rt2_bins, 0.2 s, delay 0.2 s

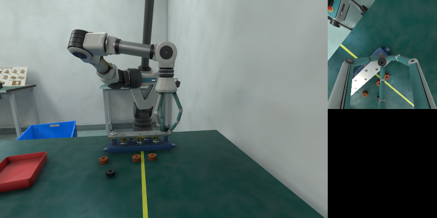R 661 -82 85, 0 0 -100, 100 2 0, 31, tips 0 -22 199, 19 12 199, -20 11 199. Base. Camera 1295 -349 329, -90 37 -24, 38 93 0

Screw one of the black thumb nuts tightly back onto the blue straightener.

0 128 128 128 129 128 221 205 128 127 128 128 128 128 128 128 128 128 128 128
